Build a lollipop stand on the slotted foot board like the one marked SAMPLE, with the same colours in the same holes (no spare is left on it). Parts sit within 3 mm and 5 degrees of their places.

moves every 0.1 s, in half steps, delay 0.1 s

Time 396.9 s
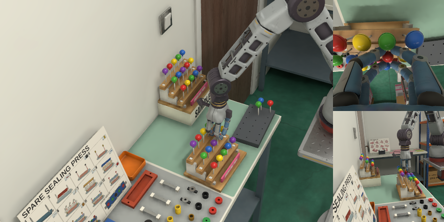C543 R535799543500600499557500582008t518488646i518512647m482511647r482488647e597665550

R492480490
R483486468
R474494450
R475500452
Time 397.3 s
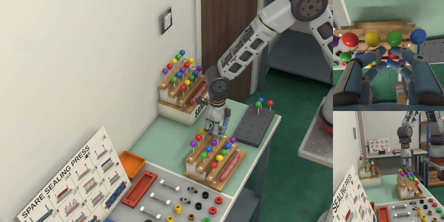C543 R532796538501600499557500582008t518488646i518512647m482512647r482488647e597665547

R482500466
R490500482
hold
hold
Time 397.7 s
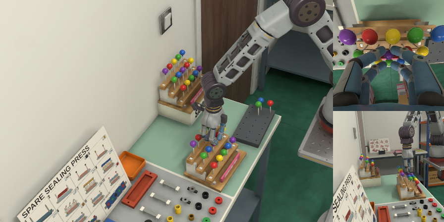C543 R529796533501600499557500582008t518488646i518512647m482512647r482488647e595667545

hold
R501514502
R503526501
R503528501
R502516499
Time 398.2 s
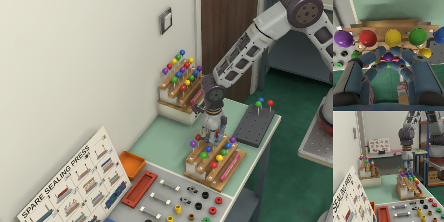C543 R529800533501600499557500582008t518488646i518512647m482512647r482488647e593668545

R500508500
R502504499
R501502497
R503502497
